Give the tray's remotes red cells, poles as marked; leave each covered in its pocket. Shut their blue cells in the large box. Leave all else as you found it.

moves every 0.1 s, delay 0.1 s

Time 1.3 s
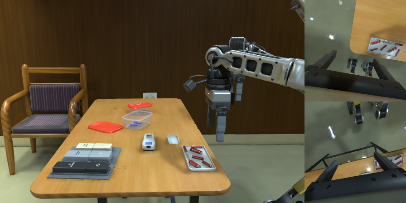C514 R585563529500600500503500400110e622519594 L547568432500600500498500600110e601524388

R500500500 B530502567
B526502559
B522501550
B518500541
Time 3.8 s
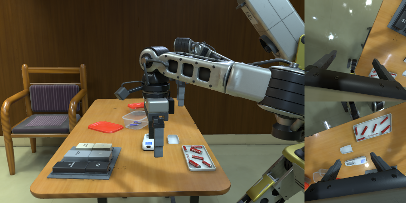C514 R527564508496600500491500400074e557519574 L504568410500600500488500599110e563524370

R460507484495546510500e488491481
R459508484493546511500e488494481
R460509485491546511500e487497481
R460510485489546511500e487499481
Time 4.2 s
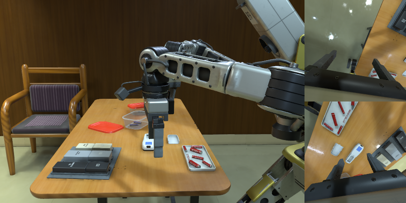C514 R510567501482598501431488429070e551515566 L504568410500600500488500599110e563524370

R460511484488545511500
R459513484486544511500
R459514484484544511500
R460515485483543511500
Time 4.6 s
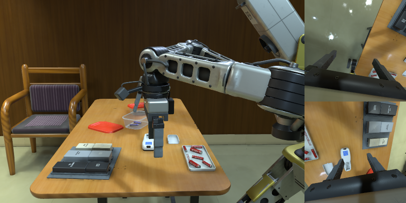C514 R492572494467594501406467492070e545516557 L504568410500600500488500599110e563524370

R460516484482542511500
R460518484480542512500
R460520485478542512500e488514476
R460521485476540512500
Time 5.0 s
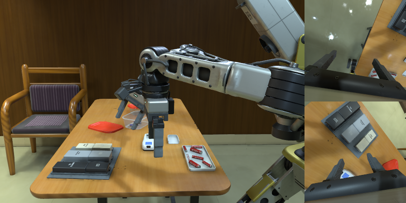C514 R474579487453588502429461559070e538521547 L504568410500600500488500599110e563524370

R460521484475539512500
R461521485475537511500
R468518487478530509500
R476513491482522508500
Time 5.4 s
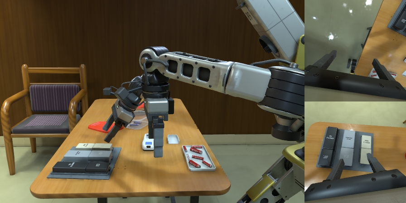C514 R457588481441580503483484597070e533530535 L504568410500600500488500599110e563524370

R487507495490512505500
R496502498497504502500
hold
R500500500500500500500
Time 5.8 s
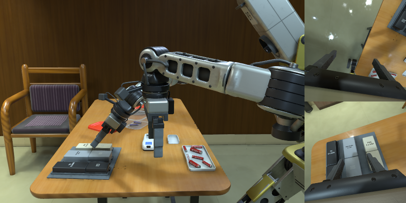C514 R451592478436577503505500600070e532535530 L504568410500600500488500599110e563524370

hold
R500500500
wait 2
R491504496
R482509492
R478512490500499500500
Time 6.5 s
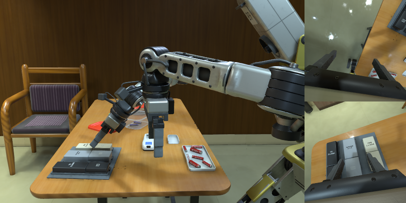C514 R449592478436577503505500600070e532536528 L504568410500600500488500599110e563524370

R479512492
R488515495
R497518498
R499516500
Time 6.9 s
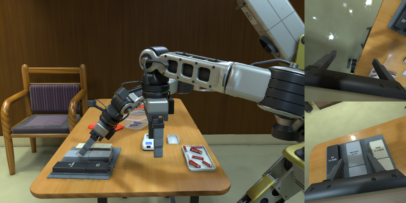C514 R441598474436577503504500600070e532544517 L504568410500600500488500599110e563524370

R500511500
R500506500
hold
R500500500
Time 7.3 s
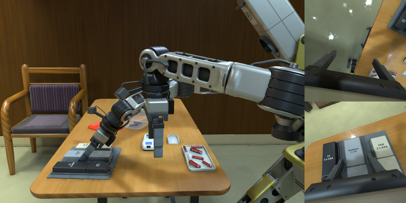C514 R441604474436577503504500600070e532547516 L504568410500600500488500599110e563524370

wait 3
R500500500500500500460
R500500500500500500460
R500500500500500500460
R500500500500500500490
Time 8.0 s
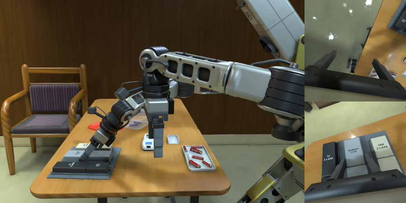C514 R441604474436577503504500600053e532547516 L504568410500600500488500599110e563524370

R500500500500500500490
R500500500500500500490
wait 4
R503500498
R507500495
R513500490
R518500486
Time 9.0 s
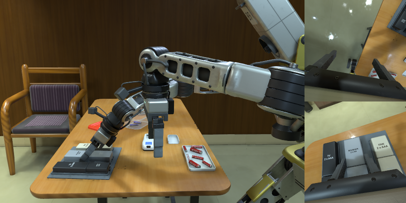C514 R442603473435576503504500600053e532546517 L504568410500600500488500599110e563524370

R520500484
R519500485
R519500485
R520500486
